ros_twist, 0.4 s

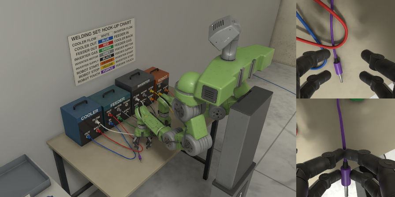R 388 -25 125, 0 0 -100, -47 -88 0, 0, tips 18 -8 144, 18 5 142, -18 12 145, -18 -13 146. L 451 103 74, 0 1 -100, -73 -68 0, 43, tips 18 29 147, 18 -30 146, -18 -30 146, -18 30 146. Base. Camera -419 1025 1227, 56 -63 -53, -74 -67 1

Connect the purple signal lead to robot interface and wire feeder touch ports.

right_twist: {linear: {x: -0.001, y: 0.000, z: 0.000}, angular: {x: 0.00, y: 0.00, z: 0.00}}
right_gripper: {position: 0.000}
right_thumb: {thumb_x: 0.000, thumb_y: 0.000, thumb_z: 0.000}
right_index: {index_x: 0.000, index_y: 0.000, index_z: 0.000}
right_middle: {middle_x: 0.000, middle_y: 0.000, middle_z: 0.000}
right_ring: {ring_x: 0.000, ring_y: 0.000, ring_z: 0.000}
left_twist: {linear: {x: -0.001, y: -0.001, z: 0.002}, angular: {x: 0.00, y: 0.00, z: 0.00}}
left_gripper: {position: 0.044}
left_thumb: {thumb_x: 0.000, thumb_y: 0.000, thumb_z: 0.000}
left_index: {index_x: 0.000, index_y: 0.000, index_z: 0.000}
left_middle: {middle_x: 0.000, middle_y: 0.000, middle_z: 0.000}
left_ring: {ring_x: 0.000, ring_y: 0.000, ring_z: 0.000}
cmd_vel: {linear: {x: 0.000, y: 0.000}, angular: {z: 0.000}}
